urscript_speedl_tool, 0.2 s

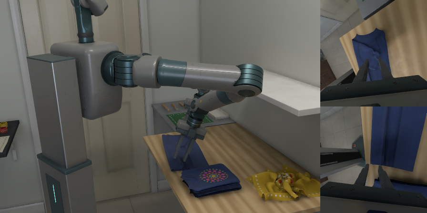R 58 693 1411, -38 93 0, 93 38 3, 36. L 115 688 1732, -38 93 -1, 93 38 3, 36. Base. Camera 764, -1 30 95, 100 5 0

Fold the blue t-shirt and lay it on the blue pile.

speedl(in_tool([0.006, 0.020, -0.020, -0.09, 0.06, 0.17]), a=5) # right
rq_move(184) # right
speedl(in_tool([-0.021, -0.021, -0.008, -0.08, -0.04, -0.20]), a=5) # left
rq_move(182) # left
set_base([0.000, 0.000, 0.00])
